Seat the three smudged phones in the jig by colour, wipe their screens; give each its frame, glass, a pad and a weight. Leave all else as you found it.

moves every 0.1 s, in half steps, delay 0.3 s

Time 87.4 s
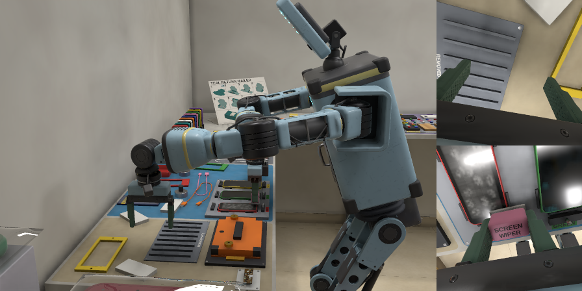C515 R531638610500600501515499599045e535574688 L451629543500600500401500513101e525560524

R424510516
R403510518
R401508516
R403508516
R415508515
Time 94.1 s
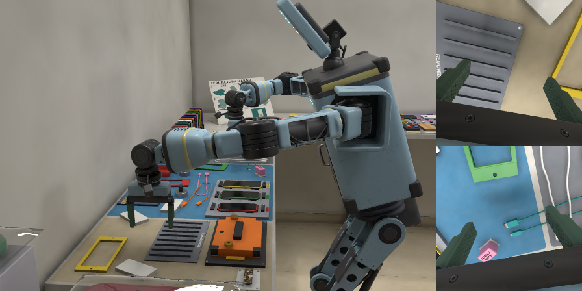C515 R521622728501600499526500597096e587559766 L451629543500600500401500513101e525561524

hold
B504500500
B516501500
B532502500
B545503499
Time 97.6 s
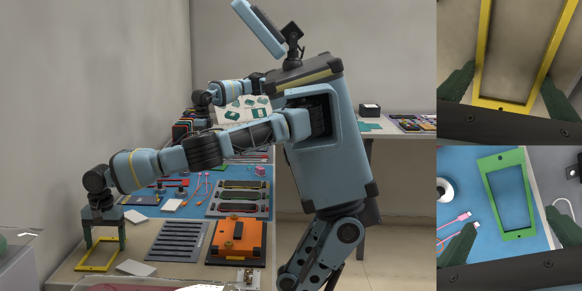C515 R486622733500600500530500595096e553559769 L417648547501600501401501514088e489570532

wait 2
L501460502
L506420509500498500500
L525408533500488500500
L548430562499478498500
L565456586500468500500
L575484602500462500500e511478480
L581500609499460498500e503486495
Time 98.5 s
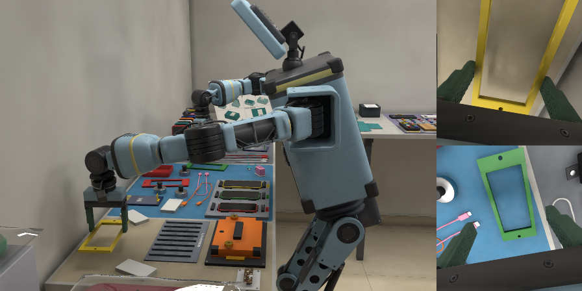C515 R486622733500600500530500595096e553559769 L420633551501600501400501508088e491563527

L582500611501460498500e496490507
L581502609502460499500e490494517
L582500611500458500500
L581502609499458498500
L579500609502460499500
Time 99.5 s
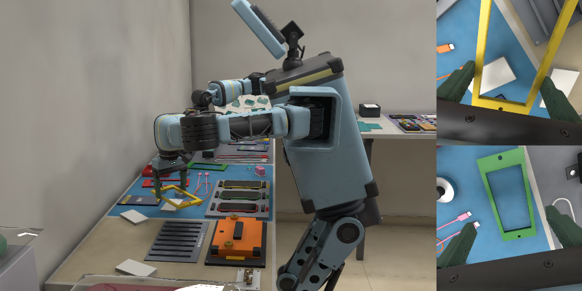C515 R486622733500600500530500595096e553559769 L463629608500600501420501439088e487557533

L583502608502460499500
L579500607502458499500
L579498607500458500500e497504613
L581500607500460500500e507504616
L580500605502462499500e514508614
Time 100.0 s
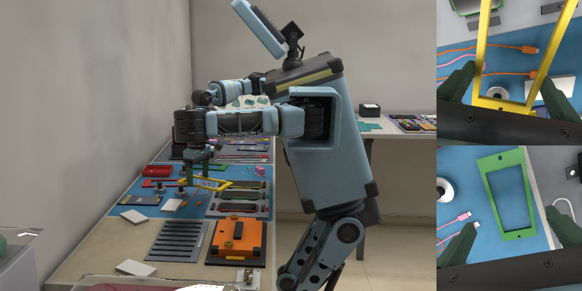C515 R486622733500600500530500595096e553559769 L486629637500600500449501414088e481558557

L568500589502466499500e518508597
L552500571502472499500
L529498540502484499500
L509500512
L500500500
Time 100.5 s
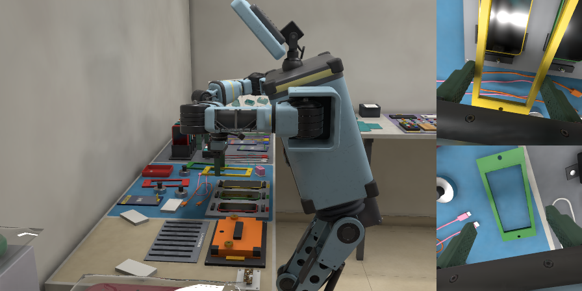C515 R486622733500600500530500595096e553559769 L506629663500600500481500402088e483560587

hold
B499500500
B492501500
B480502500
B471503500
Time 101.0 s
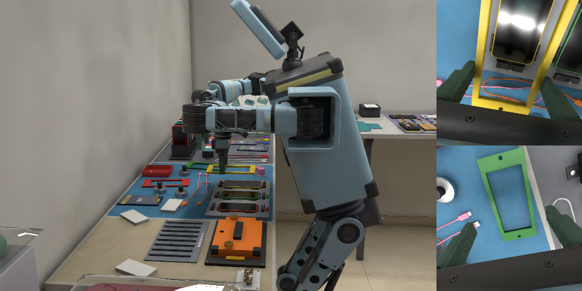C515 R486622733500600500530500595096e553559769 L508629666501600501485501401088e485561592

B472503500
B484502500
hold
hold
hold
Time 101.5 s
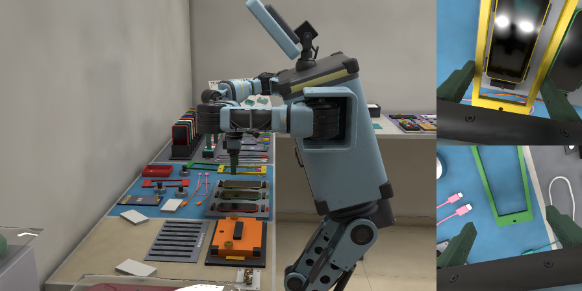C515 R498621729499600500530500595096e563559766 L520628663500600501485501401088e495561590

hold
hold
hold
hold
hold
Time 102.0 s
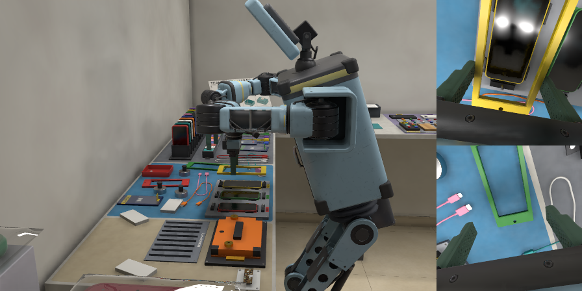C515 R497622730500600500530500595096e564559766 L519629663501600501485501401088e495561589

hold
L502518499
L500536500
L500540500
L500530500
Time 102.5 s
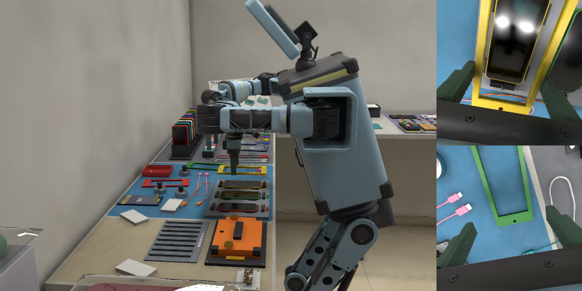C515 R497622730500600500530500595096e564559766 L519629663500600501485501401088e496561590

L502516501
hold
hold
hold
R500528500 L500504500498500501500
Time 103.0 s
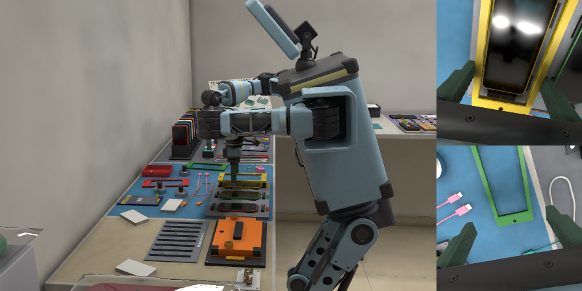C515 R497622730500600500530500595096e564559766 L519637663501600501485501401088e496565590

R500556500 L500510500
R498574501 L501514502
R498574501501500502500 L499514502
R498564501 L498518501
R500552500 L499522498
R500540500 L502514499
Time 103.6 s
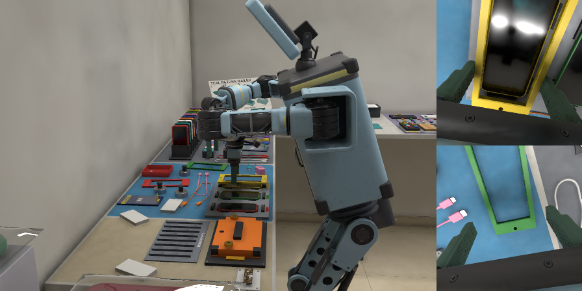C515 R496632730500600500530500595096e563563765 L519639663500600500485500401088e497566591

R500532500
R500518500
hold
hold
R500500500502500499481
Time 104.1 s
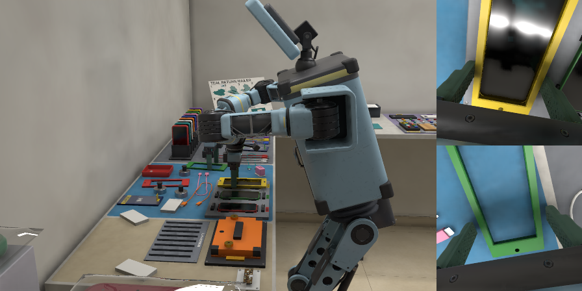C515 R496645730500600500530500595096e561568764 L519642663500600500485500401088e497568591

hold
hold
hold
hold
R500498500500500500492
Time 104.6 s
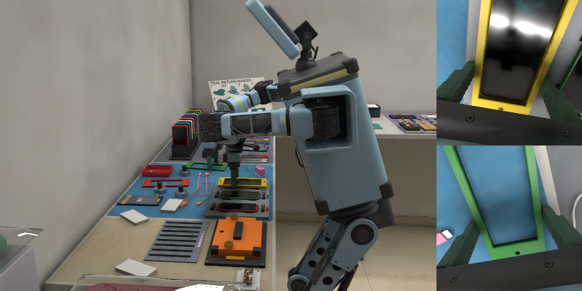C515 R496646730500600501530499595083e561568764 L519642663500600500485500401088e497568591

hold
hold
hold
L500504500500500500511
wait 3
R500478500 L495478497501504502500
R501440498 L488442495500508500500
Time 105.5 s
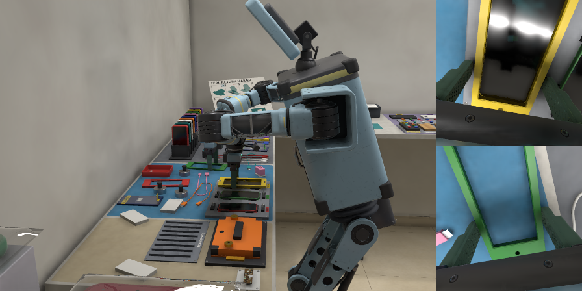C515 R496646730500600501530499595083e561568764 L519642663500600500485500401099e497568591

R509418473500498500500e505466505 L462430483500524500500
R523424432500496500500e491472498 L423446467500548500500
R533452400500496500500e475484490 L392470454498564501460
R539480382499494498500 L381488449498572499460
R541494375499494498500 L379496450500574500460
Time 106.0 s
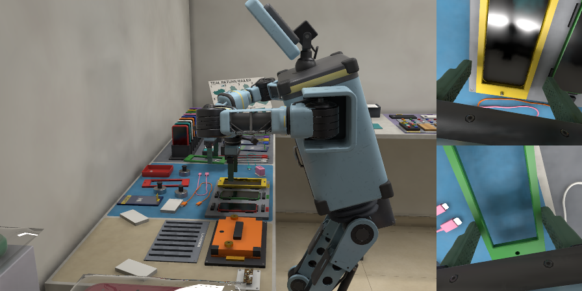C515 R497635728499600501530499595083e562564765 L515633662500600501476500403099e495563588

R543500376498494499500 L383500451500572500460
R543500376498494501500 L383500451500574500460
R542500379500494500500e423508444 L386498452500572500461
R540500379500494500500e417506431 L386500452500572500500
R539500384499494498500 L388500454501570502500
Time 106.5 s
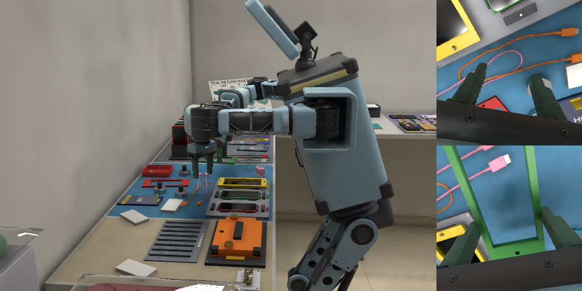C515 R507629697500600501525499597083e550563759 L485629649500600500423500436053e492560573

R541500383498496499500 L395500456501568502500
R542498379498494501500 L411500462498558501500
R543500375500494500500 L433502473498544501500
R543504375500494500500 L465502485501524502500
R540512386e453518380 L489500497501508502500
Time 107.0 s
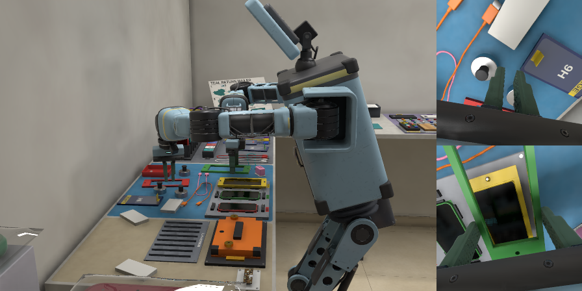C515 R517629665500600501520499598083e529566740 L454629637501600501400501495014e492562570

R529532422498496501500
R514546461
R504534491
R500512500
hold
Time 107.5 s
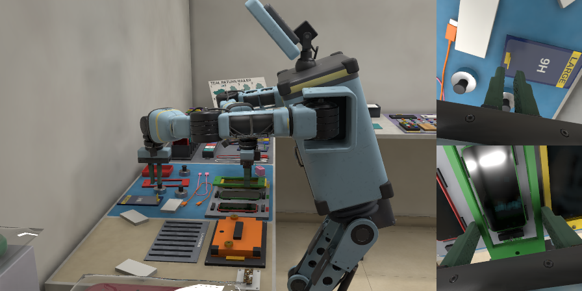C515 R527632635499600502516499599083e514572710 L445629633501600500401501515014e492563573

hold
R500502500502500499507 L502526499
R498506499501500498500 L500550500501500502500
R498512499 L500556500
R498514501 L500542500
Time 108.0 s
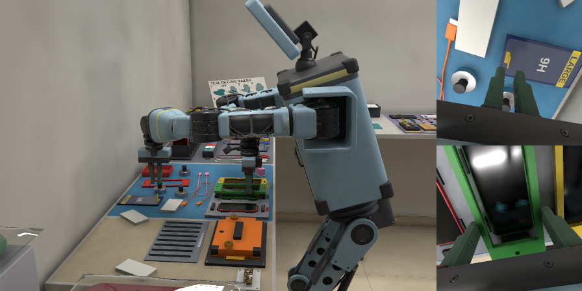C515 R528637634499600501515499599083e515575708 L445629633500600500401500515014e492563573

R501518502 L502536499
R500520500 L500530500500500500497
R500514500
L500500500500500500497
L500494500
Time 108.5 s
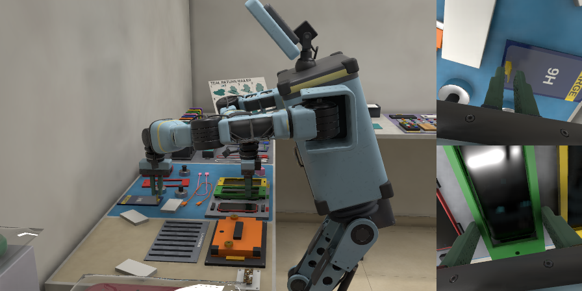C515 R528640634500600501515499599083e515577708 L445641633499600500401499515014e493569574

L500494500500500500497
L501494502
L500492500
L500492500
L500492500
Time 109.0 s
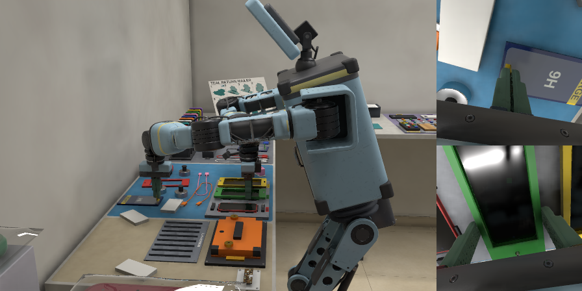C515 R527641634500600501515499599083e515578708 L445642633499600500401499515001e493570575

L500492500
L500492500
hold
hold
hold
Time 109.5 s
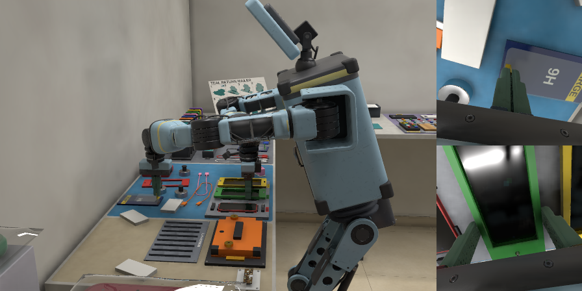C515 R527641634500600501515499599083e515578708 L445640634500600500401499515001e493569574

R500502500500500500511
hold
hold
hold
R502480506500502500500
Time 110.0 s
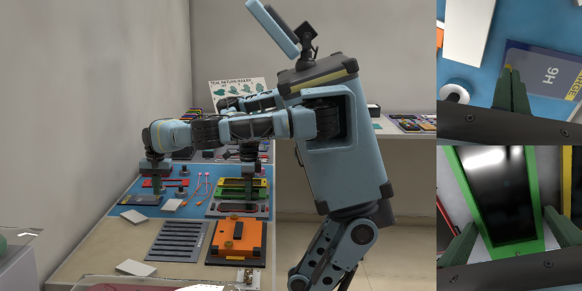C515 R527642634500600501515499599094e515578708 L445640634500600500401500515001e493568574

R500444516500504500500
R496432547500514500500 L504478501
R493450591500526500500 L511442503
R494474622500534500460 L539428512
R493490635500536500460 L581444524498500501500
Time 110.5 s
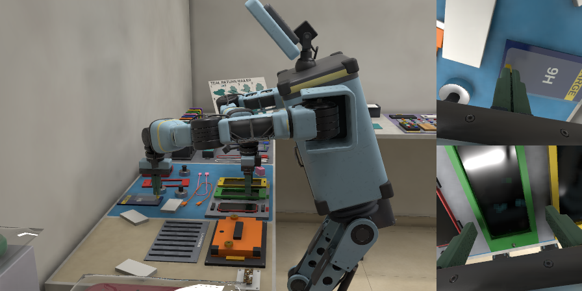C515 R527634636500600501518499598094e515575710 L445640633500600500401500515001e493568574

R493498635500538500460 L610470530496500501500
R494500632502538499460e603480621 L621488534496500501500e499476490
R497500633502538499460e617478611 L625500535496500501500
R501500634502538499462e628480598 L628502536496500501500
R509500632500538500500e638482583 L628502536496500499500
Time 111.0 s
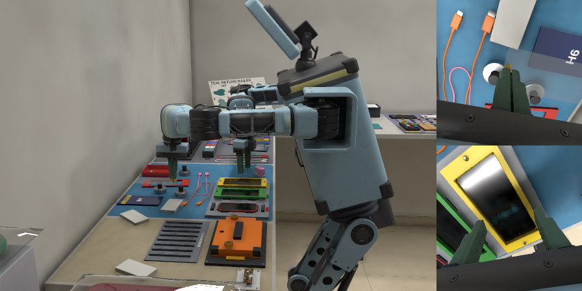C515 R526629669500600500548500588058e531569742 L464626638498600499401498515001e491560567

R515498633500540500500e647482568 L630502535496500499500
R521498631502540499500e649482553 L627502534496500501500
R529500629502538499500e646482533 L625502535496500501500
R535500631502540499500 L625500535496500501500
R543500627502538499500 L625502535496500501500
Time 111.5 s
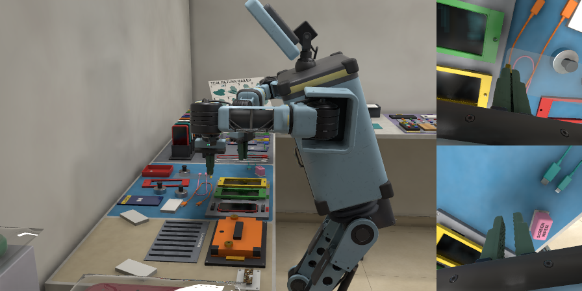C515 R528629705500600500576500565013e567563767 L498626647497600495401498515001e492557573

R547500626502538501500 L623506535496500501500
R550498623501538502500 L619512534496500499500
R550498623500540500500e604490478 L596526524
R550500623502540499500e589496476 L553546513498500501500
R549500621502538499500e568498475 L520544505
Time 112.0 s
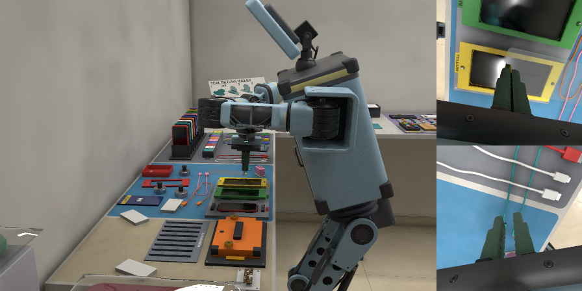C515 R540629739500600500594500534013e605559771 L531627656495600492401496515001e496557592

R550498623502538499500e556494479 L504524501e504510507
R550498625502538499500e543496482
R550496623502538501500e531496485
R549502613500534500500e516500491 L500502500
R540500593500528500500e507502496
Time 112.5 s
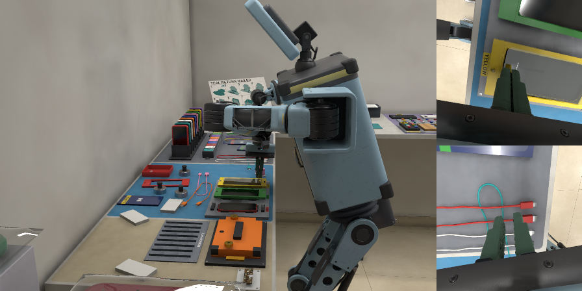C515 R554628772500600500600500498013e627557764 L542635659495599490401496515001e501562603

R522498558502518499500
R509500527
R499498504502502499500
R499500498
hold
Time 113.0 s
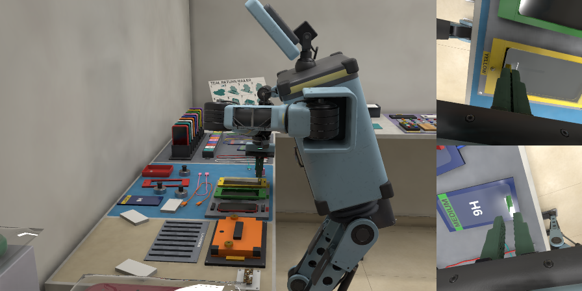C515 R564628796500600500596500473013e631557762 L542635659495599490401496515001e501562602

R500516500 L500504500
R499540502501500502500 L499514502
R497552503 L501516504
R498548501 L506510507
R500540500 L507504504504498499500
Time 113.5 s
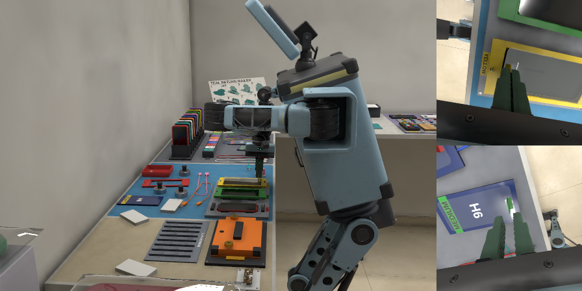C515 R564630796500600501596500473013e631556763 L542635659495599490401496515001e501562602

R500534500 L504506501507498496500
R500522500501500502497e495508503 L501510498509500494500
Re504508499 L499510496512502491500
R500496500500500500497 L499506496510500491500
R501494498 L499506498
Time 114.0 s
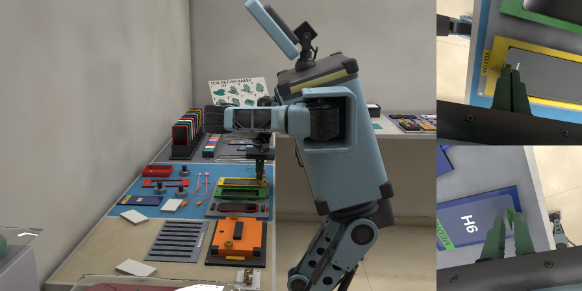C515 R564642796499600501596501473013e628557764 L543638660497600494401497514001e501564602

R500492500500500500497
R500494500
R500494500
R500494500
R500492500
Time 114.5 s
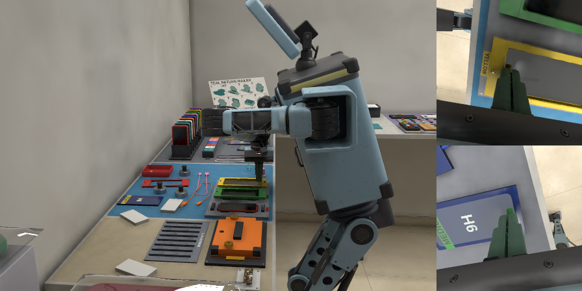C515 R564641796499600501596501473001e628558764 L542639659501600499401501514001e499566597

R500492500
R500494500
hold
hold
hold
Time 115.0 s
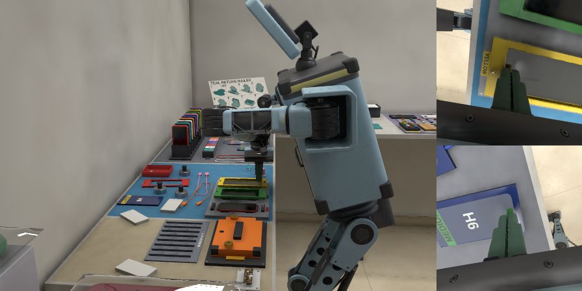C515 R564639796499600501596501473001e629557764 L542639659501600499401501514001e499566597

L500502500500500500514
hold
hold
hold
R499478496 L493482496498498501500
R495442489 L478448487498496501500
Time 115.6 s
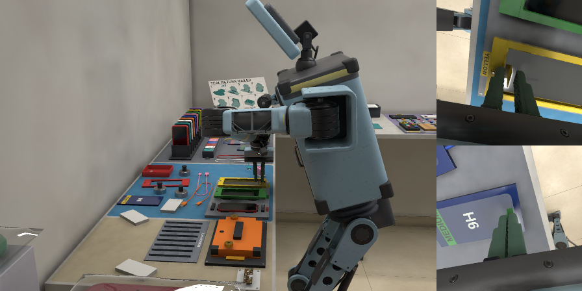C515 R564639796499600501596501473001e629557764 L542639659501600500401501514015e499566597

R483430461 L449438472500490500540
R468446422500498500500e509500495 L414462451502482499540
R454470392502496499500e496504501 L390488437500476500540
R449488381e484502509 L380498433500474500529
R449498379502498501500e469502515 L381500435500474500500
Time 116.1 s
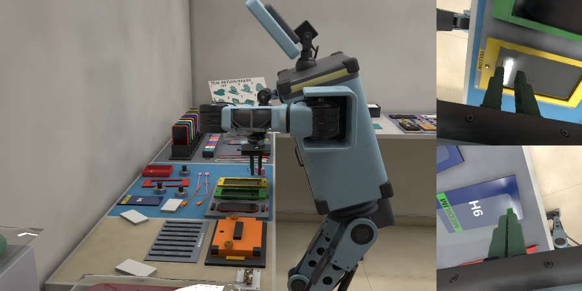C515 R562630793499600501596502473001e631556763 L537631657501600499401501511023e497561592

R451500381501498502500e453504519 L381498437500474500500
R451504379500496500500e438504525 L381502435500474500500
R451500381e422508525 L381500435501476502500
R451500381502498499500 L381498435501476502500
R451502381502498499500 L385502434500474500500
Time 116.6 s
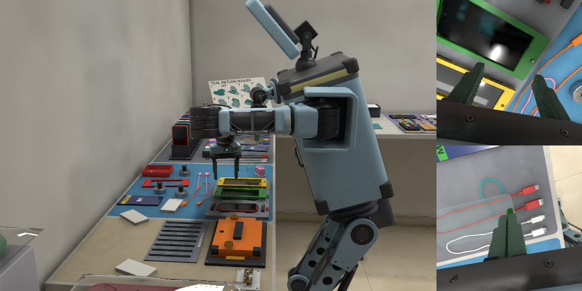C515 R549626762498600504597503475001e625557765 L506629640502600500401502487066e491559565

R451498379502498501500 L381498435500474500500
R455500380 L383500436500476500500
R460500376500498500500e352512490 L381500435501474502500e504498482
R468500374500496500500e345510471 L382500432499474502500
R476500374502496501500e345512457 L383498434499476502500
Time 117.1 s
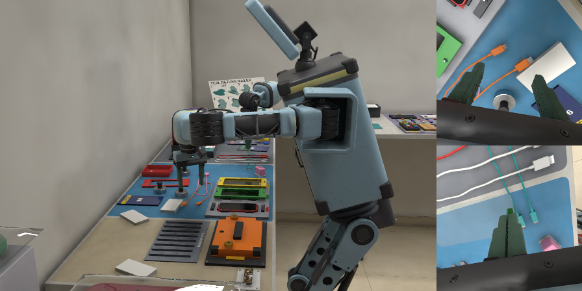C515 R535626730498600506597503478001e598560771 L474630622502600500407502465066e492559549

R485502369e347518440 L383500434501476502500
R492500370502498499500e350518420 L395502441500478500500
R500500369502498499500e360518403 L415502455500482500500
R510500369502496501500e370520388 L445504471501488502500
R517500371e386520376
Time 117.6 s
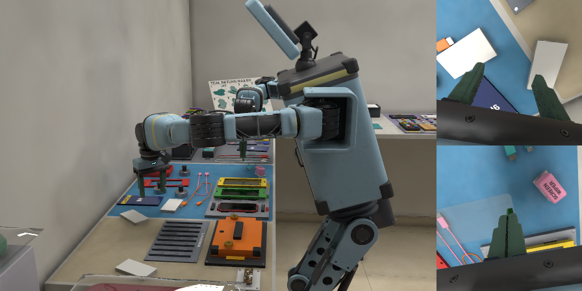C515 R527626696497600508598505481001e557564763 L442630605501600501417501444066e493560548

R521500372500498500500e402518367
R523500371502498499500 L501500502
R520502374502496501500
R520510376
R517524402 L501500502
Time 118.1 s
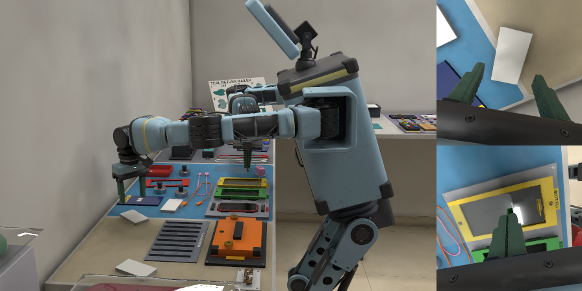C515 R529626661496599510598505483001e523569732 L430630598501600501423501436066e492562554

R512544443
R504544478
R501522496
R500504500500498500500
hold
